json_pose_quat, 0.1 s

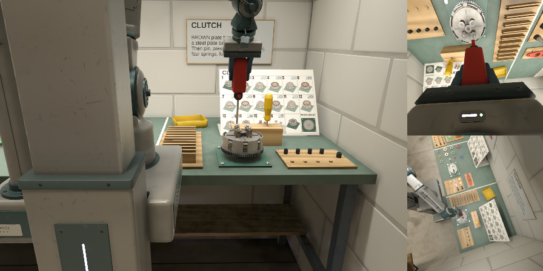R 361 -305 1053, 35 1 -94, 0 100 1, 42. Base. Camera -573 -177 1155, 95 -2 -31, -1 -100 1
{"arm": {"position": [0.361, -0.305, 1.053], "rotation": [0.178, -0.001, 0.984, 0.004], "gripper": 0.042}, "base": [0.000, 0.000, 0.000]}

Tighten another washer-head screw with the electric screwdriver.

{"arm": {"position": [0.362, -0.305, 1.046], "rotation": [0.177, 0.000, 0.984, 0.002], "gripper": 0.032}}
